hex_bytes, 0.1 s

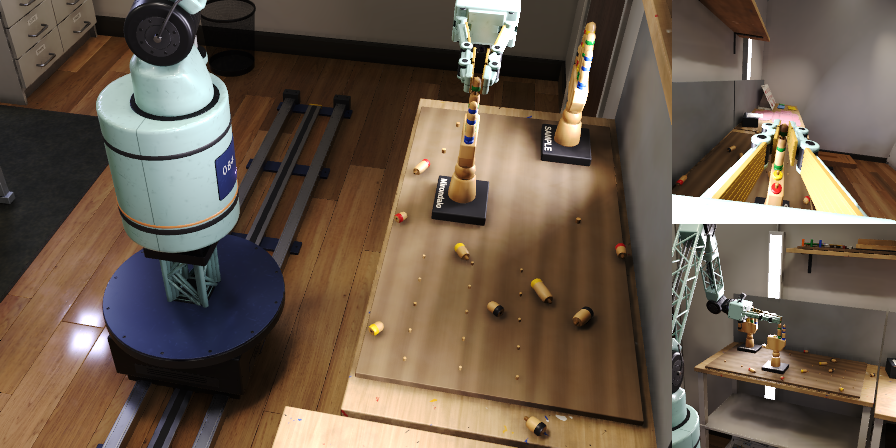R 243 633 1161, -21 12 -97, -98 0 21, 15. Base. Camera 917, 0 64 77, 100 0 0

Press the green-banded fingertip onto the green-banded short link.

800800800800800800FFA800800800
